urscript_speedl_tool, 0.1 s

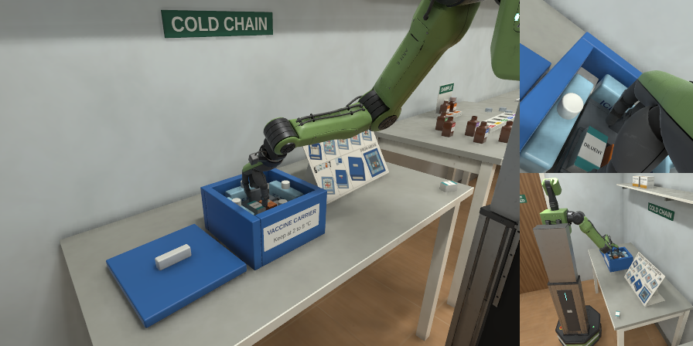R -25 410 802, 3 100 -1, -59 2 81, 39, tips 15 9 125, 15 84 126, 7 43 68, -10 41 61. Base. Camera 548, -1 39 92, 100 4 0

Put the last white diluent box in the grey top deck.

speedl(in_tool([-0.112, 0.044, -0.074, -0.11, -0.15, 0.80]), a=5)
rq_move(143)
set_thumb([0.000, 0.000, 0.000])
set_index([0.000, 0.000, 0.000])
set_middle([0.000, 0.002, 0.011])
set_ring([0.000, 0.002, 0.018])
set_base([0.000, 0.000, 0.00])
